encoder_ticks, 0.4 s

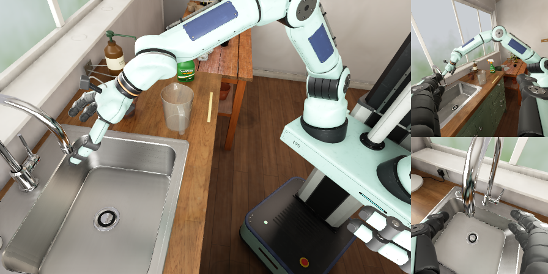R joints -11 38 -28 71 -34 30 112, 860 -440 1145, 67 -29 -68, -40 -92 0, 131, tips 0 -77 177, 15 76 178, -15 76 178. L joints 7 22 -5 94 23 117 -76, 546 121 1299, -10 -99 -7, -98 11 -13, 152, tips 0 92 177, 15 -91 178, -15 -91 178. Torso joints 520. Camera 910 69 1615, -47 -50 -73, -78 62 8
1927,2480,1734,2854,1665,2390,3322,131,0,-77,177,15,76,178,-15,76,178,2129,2301,1996,3112,2312,3377,1187,152,0,92,177,15,-91,178,-15,-91,178,520

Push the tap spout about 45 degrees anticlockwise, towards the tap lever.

1977,2533,1769,2760,1688,2413,3278,131,0,-78,177,15,76,178,-15,76,178,2130,2301,1997,3111,2310,3379,1187,152,0,92,177,15,-91,178,-15,-91,178,520
